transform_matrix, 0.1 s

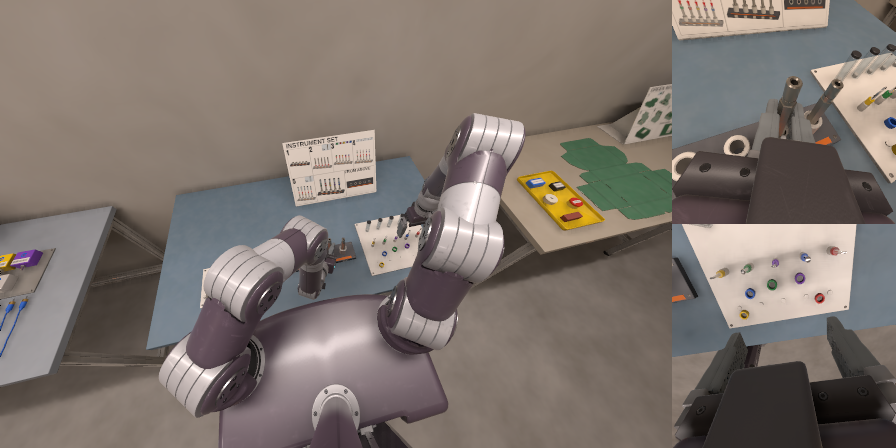R 358 -386 188, -1 0 -100, 2 -100 0, 94. L 415 -85 86, 79 -45 -42, -49 -87 0, 15. Base. Camera 10 -18 885, 53 -12 -84, -23 -97 0
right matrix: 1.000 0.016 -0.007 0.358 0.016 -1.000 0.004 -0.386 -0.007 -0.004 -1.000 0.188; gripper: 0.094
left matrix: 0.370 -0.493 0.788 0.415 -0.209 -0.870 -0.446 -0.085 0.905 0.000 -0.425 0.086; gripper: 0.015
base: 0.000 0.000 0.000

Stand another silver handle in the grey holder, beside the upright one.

left matrix: 0.371 -0.494 0.786 0.414 -0.210 -0.870 -0.447 -0.085 0.905 0.001 -0.426 0.071; gripper: 0.000
